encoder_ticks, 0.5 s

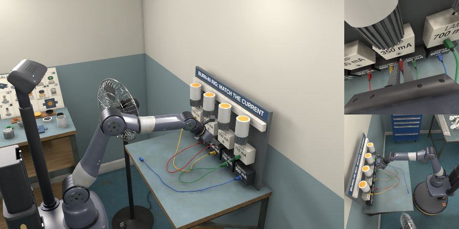R joints 7 36 58 8 41 -11, 738 -66 1044, 71 0 -71, 0 -100 0, 12. Torso joints 394. Base. Camera -15 -1159 1901, 38 80 -47, 90 -43 -1
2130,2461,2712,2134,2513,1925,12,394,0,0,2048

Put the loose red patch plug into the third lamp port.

2128,2470,2701,2134,2506,1926,0,394,0,0,2048
